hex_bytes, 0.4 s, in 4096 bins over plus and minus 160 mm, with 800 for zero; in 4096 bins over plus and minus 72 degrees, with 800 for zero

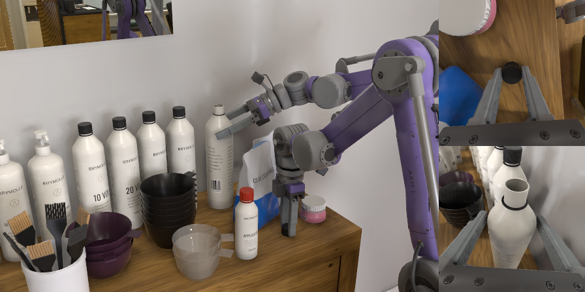R -10 421 1142, -90 42 -12, -13 0 99, 80. L 162 631 988, 0 100 0, 33 0 -95, 30. Camera 649, -1 38 92, 100 2 0

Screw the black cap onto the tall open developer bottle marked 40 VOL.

8008008008008008004E3800800800800800800C4C
